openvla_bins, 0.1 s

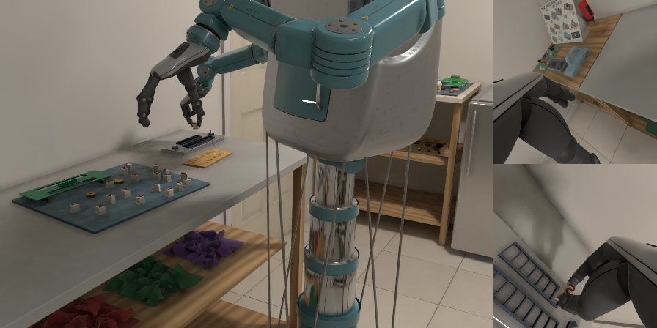R -184 -149 2036, 20 91 38, -84 -4 54, 5, tips 15 33 124, 15 61 125, 7 45 63. L -140 -94 1065, 0 95 31, 84 -17 52, 96, tips 15 12 123, 21 -106 124, 4 -106 125. Base. Camera 1406, 0 -95 -31

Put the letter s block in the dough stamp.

128 129 132 128 128 127 0 128 128 128 128 128 128 128 128 128 128 128 128 128 128 128 255 128 128 128 128 128 128 128 128 128 128 128 128
